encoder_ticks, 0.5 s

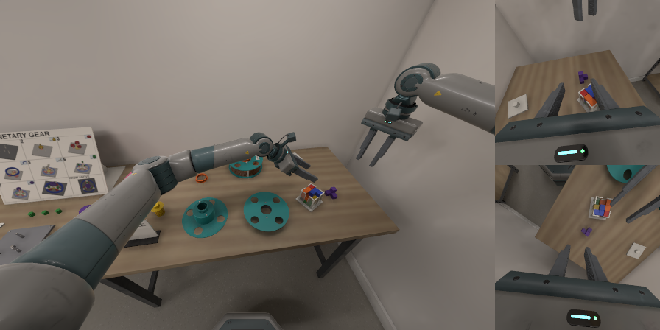R joints 99 61 -87 97 -84 100 -90, 595 -426 232, 0 1 -100, 81 59 1, 36. L joints 72 8 -79 84 -94 43 -17, 625 -257 137, 6 -82 -57, -100 -9 1, 66. Torso joints 674. Base. Head 0 41. Camera 140 -3 607, 75 0 -66, 0 -100 0
3180,2739,1054,3147,1095,3183,1028,36,2867,2141,1148,3008,978,2532,1853,66,674,0,0,2048,2049,2518

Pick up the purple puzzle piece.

3201,2752,1063,3110,1096,3218,980,36,2860,1981,1079,2838,910,2508,1900,66,674,0,0,2048,2048,2518
